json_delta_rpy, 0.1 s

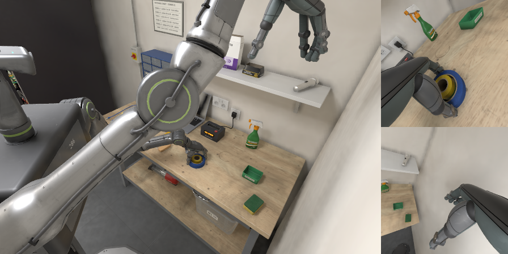R 709 22 821, 0 0 -100, 100 0 0, 114, tips 18 -13 147, 25 124 148, 5 125 149, -15 125 145, -33 123 122. L 598 460 21, 1 0 -100, -94 -35 -1, 103, tips 17 3 148, 29 -118 149, 8 -117 149, -12 -51 67, -26 -49 61. Camera 439 -445 957, 10 80 -59, 99 -11 2

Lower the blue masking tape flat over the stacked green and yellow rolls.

{"left": {"grip": 0.80, "thumb": {"thumb_x": 0.9, "thumb_y": 8.1, "thumb_z": -1.1}, "index": {"index_x": 1.0, "index_y": -4.0, "index_z": -1.0}, "middle": {"middle_x": 0.0, "middle_y": -5.0, "middle_z": 0.0}}}
